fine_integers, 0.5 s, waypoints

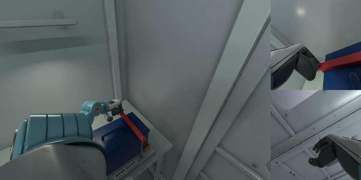R 433 -446 1025, 43 -31 -85, 89 -2 46, 30, tips 15 24 124, 21 69 125, 4 69 125. L 306 571 951, 34 7 -94, -82 -46 -33, 0, tips 21 -44 80, 18 -48 125, 6 -43 75. Base. Head 57 33. Camera 94 72 1460, 46 71 -54, 84 -54 0
43339,-44585,102515,19136,17423,1550,2959,1488,2442,12406,2145,6895,12517,420,6908,12545,30598,57083,95067,-24665,14785,-3758,0,2075,-4361,8038,1773,-4769,12451,601,-4339,7475,0,0,0,9953,5750

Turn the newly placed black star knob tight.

43247,-44383,102649,19117,17413,1537,2959,1504,2395,12390,2143,6900,12515,468,6840,12542,28969,58512,96263,-24780,14581,-3599,0,2074,-4371,8015,1771,-4423,12327,601,-4339,7465,-34,54,16,9948,5752
